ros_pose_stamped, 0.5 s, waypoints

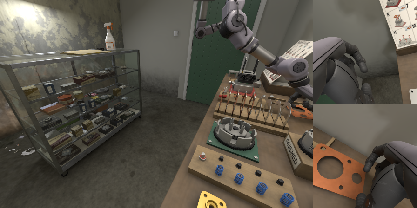R 403 -483 837, 6 9 -99, 88 -48 1, 25, tips 15 19 109, 23 74 110, 5 43 74, -11 40 66, -27 38 59. L 430 316 1120, 0 0 -100, -100 0 0, 10, tips 16 -29 108, 22 -64 110, 5 -44 74, -11 -40 66, -27 -38 59. Base. Camera -243 -1086 1143, -7 88 -46, 100 9 1
right_pose: {position: {x: 0.4030, y: -0.4832, z: 0.8369}, orientation: {x: -0.859, y: -0.509, z: -0.046, w: 0.024}}
right_gripper: {position: 0.0245}
right_thumb: {thumb_x: 0.0152, thumb_y: 0.0191, thumb_z: 0.1087}
right_index: {index_x: 0.0234, index_y: 0.0741, index_z: 0.1096}
right_middle: {middle_x: 0.0050, middle_y: 0.0431, middle_z: 0.0740}
right_ring: {ring_x: -0.0113, ring_y: 0.0404, ring_z: 0.0660}
right_little: {little_x: -0.0271, little_y: 0.0380, little_z: 0.0592}
left_pose: {position: {x: 0.4298, y: 0.3158, z: 1.1201}, orientation: {x: 0.707, y: -0.707, z: 0.001, w: 0.001}}
left_gripper: {position: 0.0098}
left_thumb: {thumb_x: 0.0156, thumb_y: -0.0291, thumb_z: 0.1083}
left_index: {index_x: 0.0224, index_y: -0.0641, index_z: 0.1099}
left_middle: {middle_x: 0.0050, middle_y: -0.0437, middle_z: 0.0741}
left_ring: {ring_x: -0.0113, ring_y: -0.0400, ring_z: 0.0662}
left_little: {little_x: -0.0271, little_y: -0.0378, little_z: 0.0593}
base: {forward: 0.0000, left: 0.0000, turn_left: 0.000}

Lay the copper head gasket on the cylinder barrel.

right_pose: {position: {x: 0.4039, y: -0.4823, z: 0.7986}, orientation: {x: -0.859, y: -0.509, z: -0.050, w: 0.022}}
right_thumb: {thumb_x: 0.0153, thumb_y: 0.0192, thumb_z: 0.1087}
right_index: {index_x: 0.0232, index_y: 0.0735, index_z: 0.1095}
right_middle: {middle_x: 0.0050, middle_y: 0.0434, middle_z: 0.0735}
right_ring: {ring_x: -0.0115, ring_y: 0.0406, ring_z: 0.0656}
right_little: {little_x: -0.0272, little_y: 0.0380, little_z: 0.0593}
left_pose: {position: {x: 0.4299, y: 0.3158, z: 1.1202}, orientation: {x: 0.707, y: -0.707, z: 0.001, w: 0.001}}
left_gripper: {position: 0.0099}
left_thumb: {thumb_x: 0.0153, thumb_y: -0.0285, thumb_z: 0.1082}
left_index: {index_x: 0.0225, index_y: -0.0635, index_z: 0.1091}
left_middle: {middle_x: 0.0050, middle_y: -0.0437, middle_z: 0.0739}
left_ring: {ring_x: -0.0114, ring_y: -0.0401, ring_z: 0.0656}
left_little: {little_x: -0.0271, little_y: -0.0378, little_z: 0.0594}
